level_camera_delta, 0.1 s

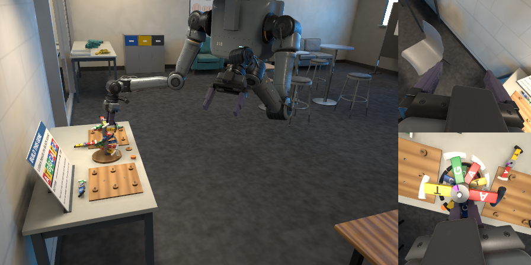R -493 652 1582, -15 98 -15, -70 0 72, 17. L 81 306 898, -35 65 -67, -89 0 46, 94. Base. Camera 854, 1 40 92, 100 -4 0

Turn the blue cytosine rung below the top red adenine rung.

R497500503500485500483 B500500500
